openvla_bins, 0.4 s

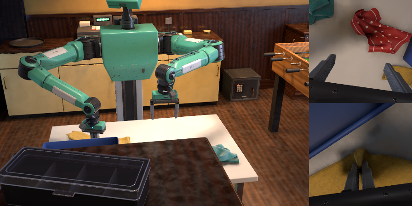R -298 203 1810, 2 90 43, -97 -8 21, 7. L 45 59 1660, -2 91 41, -99 5 -15, 99. Base. Camera 954, -1 -91 -42

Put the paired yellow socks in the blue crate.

129 86 100 128 128 128 16 128 128 128 128 128 128 229 128 128 128
